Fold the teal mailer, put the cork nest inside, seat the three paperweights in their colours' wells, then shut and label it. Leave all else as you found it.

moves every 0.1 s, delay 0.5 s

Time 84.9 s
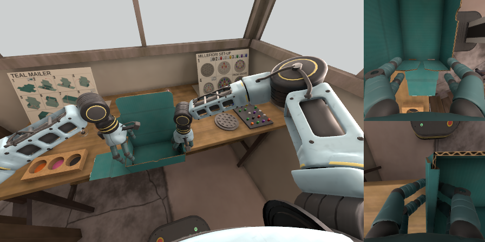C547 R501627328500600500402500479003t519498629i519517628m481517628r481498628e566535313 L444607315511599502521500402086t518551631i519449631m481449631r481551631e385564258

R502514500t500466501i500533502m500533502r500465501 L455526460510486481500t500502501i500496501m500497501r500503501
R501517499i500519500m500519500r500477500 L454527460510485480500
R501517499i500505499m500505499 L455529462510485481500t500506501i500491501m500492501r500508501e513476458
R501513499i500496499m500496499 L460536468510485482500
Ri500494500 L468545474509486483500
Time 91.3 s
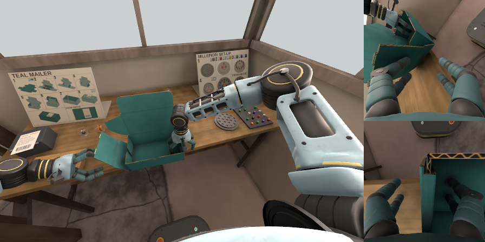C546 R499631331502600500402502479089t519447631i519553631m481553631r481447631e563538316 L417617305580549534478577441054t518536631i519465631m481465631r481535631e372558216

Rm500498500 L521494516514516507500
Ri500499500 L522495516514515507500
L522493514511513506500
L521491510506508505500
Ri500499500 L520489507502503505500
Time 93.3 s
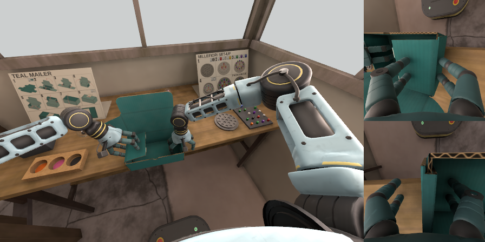C546 R499632331502600500402503479090t519447631i519553631m481553631r481447631e562538315 L444613319539592508410540482055t518536631i519465631m481463631r481536631e379552251

Ri500499500
Rm500496501
hold
Lm500502500
L500502500t500495500m500500499r500495500
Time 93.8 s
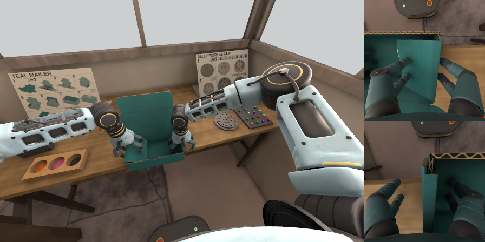C546 R499632331502600500402502479090t519447631i519553631m481554631r481447631e562538315 L444619319508600501402508481055t518536631i519465631m481463631r481536631e388547264

L498504499500500502500
Rm500496501 L496507499t500495500r500495500
L495509498499500503500t500495500r500495500
L495510498499499503500t500495500m500500501r500495500
L495511499499500503500t500495500r500495500
L496511499499500503500t500495500r500495500
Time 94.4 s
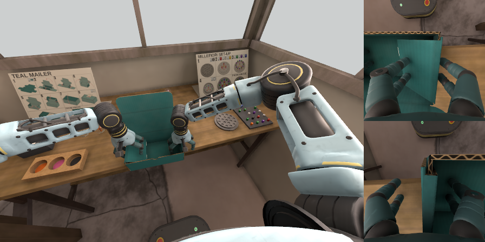C546 R499632331502600501402502479090t519447631i519553631m481554631r481447631e562538315 L444619320506600501402506481053t518533631i519465631m481463631r481534631e390546265

Ri500499501 L496511499499500503500t500495500r500495500
Rm500495501 L497510499500500504500t500495500r500495500
L497510499500500504500t500495500r500495500
L497509499t500495500r500495500
L496507499499500503500t500495500r500495500
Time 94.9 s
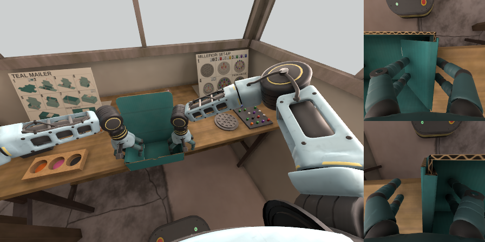C546 R499632331502600501402502479090t519447631i519553631m481553631r481447631e562538315 L442623319502600500402502480046t518526631i519464631m481463631r481527631e390547266

L496503499t500495500r500495500
L497501499501500496500t500495500r500495500
L498499499503500488500t500495500r500495500
L497499499504500484500t500495500r500495500
L497499499504500483500t500500499i500501500r500495500
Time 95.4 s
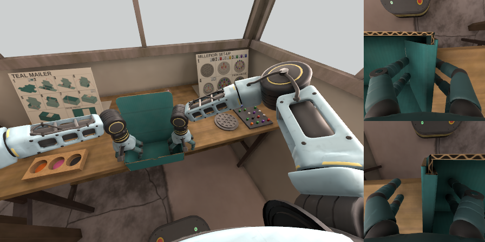C547 R499632331502600501402502479090t519447631i519553631m481553631r481447631e562538315 L441627319498600499402498480039t518518631i519463631m481462631r481520631e391549267

L498499500503500488500i500501500m500500499r500494500
Lt500494497i500508499m500508499r500493497
Lt500484494i500524496m500523496r500480490
Lt500477489i500537489m500536490r500469480
Lt500478487i500534488m500534488r500467477
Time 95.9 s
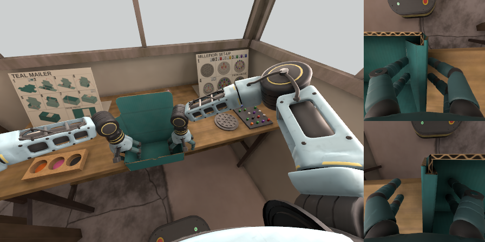C547 R499632331502600500402502479090t519447631i519553631m481553631r481447631e562538315 L440627318509600502402509481034t518513632i519462631m481462632r481514631e387550263

Lt500479488i500527490m500526490
Li500523492m500522492r500471480
Ri500502500m500498501 Lt500481491i500518493m500517494r500472482
Ri500503500m500499501 L505498501499500503500t500487495i500510497m500509497r500480489
Ri500504500m500500501 L506499501498500509500t500491497i500504499m500503499r500487494
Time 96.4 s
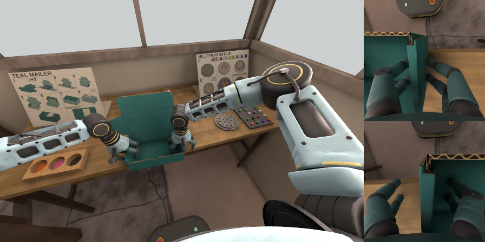C547 R499631331502600500402503479089t519447631i519552631m481552631r481447631e563538315 L439627318517598503403517481018t518508629i519474630m481474630r481508630e385552259

Ri500505500m500502501 L506500501497500513500t500495499i500500501m500499501r500492497e516491520
L506501501497500515500t500497499i500496501m500495501r500496498
Ri500506499m500503500 L506502501498500512500t500499500i500494502m500493502r500498499
Rm500504500 L505502501i500491502m500493502r500500499
Ri500506499m500504500 Lt500500501i500494501m500493501r500501500
